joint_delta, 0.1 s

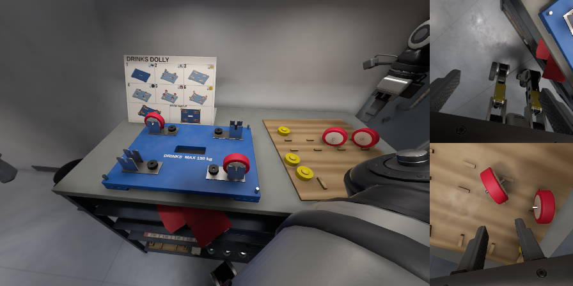R joints 49 121 -61 78 111 -88 -38, 163 -677 1020, 0 1 -100, -1 -100 -1, 38. L joints 120 48 -89 112 118 -103 68, 359 179 1108, 0 0 -100, 0 -100 0, 110. Torso joints 380. Base. Head -34 42. Camera 109 -47 1260, 62 -42 -67, -56 -83 0

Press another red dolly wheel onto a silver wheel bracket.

R482438494347484495457500 B500500500
